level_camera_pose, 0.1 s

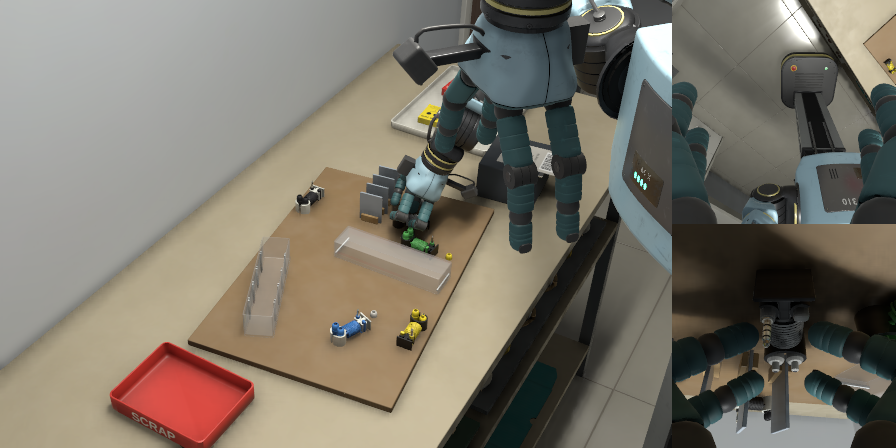R 112 1018 1323, -42 91 3, -9 -1 -100, 27, tips 18 -22 109, 19 21 109, -19 21 109, -19 -21 109. L 126 406 579, 0 100 0, -32 0 95, 112, tips 19 66 131, 19 -66 131, -19 -66 131, -19 66 131. Base. Camera 1040, 0 61 79, 100 0 0
R528754581458591503491499400027t500500500i500500500m500500500r500500500 L531602395500600500468500595112t500500500i500500500m500500500r500500500 B500500500

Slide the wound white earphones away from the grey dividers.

R528756581458591503491499400026t500501500 L532602395
